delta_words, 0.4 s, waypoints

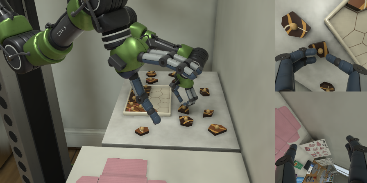R 53 270 483, 69 53 -49, 44 -85 -30, 126, tips 0 -75 146, 12 74 147, -12 74 147. L 176 652 1092, 2 100 -3, -60 4 80, 21, tips 0 20 130, 12 -18 131, -12 -18 131. Base. Camera 687, -2 47 88, 100 4 0

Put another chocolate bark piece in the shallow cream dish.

R right 0i500500500m500500500 L right 1 down 25 tipaway 0 close 16t500491500i500508500m500508500 B500500500
